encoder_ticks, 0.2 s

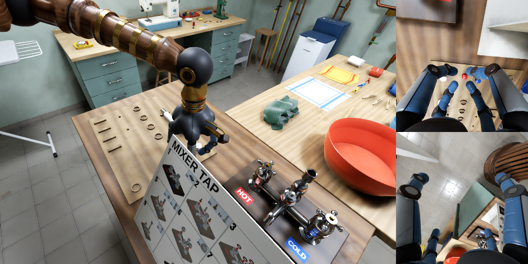R joints -37 104 81 117 74 92 8, 557 -415 323, 0 0 -100, 0 100 0, 195, tips 0 -110 179, 109 0 179, 0 109 179, -109 0 179. L joints 69 92 -103 114 -94 77 -71, 597 386 97, 0 0 -100, -44 -90 0, 35, tips 0 28 179, 27 0 179, 0 -27 179, -28 0 179. Torso joints 350. Base. Camera 439 43 569, 32 62 -71, 91 -41 4
1631,3230,2965,3376,2885,3094,2144,195,0,-110,179,109,0,179,0,109,179,-109,0,179,2831,3093,880,3347,980,2928,1245,35,0,28,179,27,0,179,0,-27,179,-28,0,179,350,0,0,2048

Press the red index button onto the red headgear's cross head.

1632,3229,2966,3376,2885,3094,2145,195,0,-110,179,109,0,179,0,109,179,-109,0,179,2871,3084,857,3354,961,2911,1220,35,0,28,179,27,0,179,0,-27,179,-27,0,179,350,0,0,2048
